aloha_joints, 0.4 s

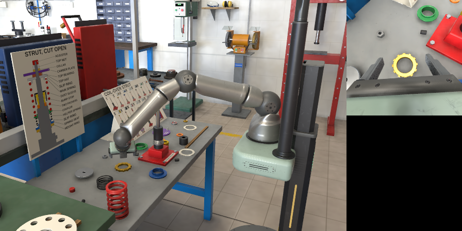R joints -25 68 25 68 -75 73 130, 644 280 798, 43 -56 -71, -79 -61 0, 98. Torso joints 503. Base. Camera -172 1387 1483, 41 -84 -34, -90 -44 -1
[-0.438, 1.195, 0.439, 1.181, -1.316, 1.282, 2.272, 0.89, 0.503, 0.000, 0.000, 0.000]

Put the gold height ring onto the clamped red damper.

[-0.453, 1.293, 0.400, 1.119, -1.333, 1.234, 2.295, 0.89, 0.503, 0.000, 0.000, 0.000]
